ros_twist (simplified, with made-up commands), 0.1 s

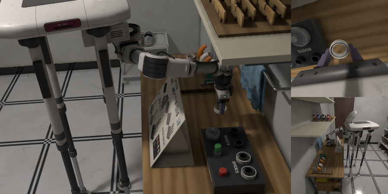R 615 -251 117, 0 0 -100, 21 98 0, 56. Base. Camera 47 -1393 1091, 15 80 -58, 97 -23 -7

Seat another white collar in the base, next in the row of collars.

twist: {linear: {x: -0.002, y: -0.244, z: 0.014}, angular: {x: 0.00, y: 0.00, z: 0.00}}
gripper: {position: 0.047}
cmd_vel: {linear: {x: 0.000, y: 0.000}, angular: {z: 0.00}}
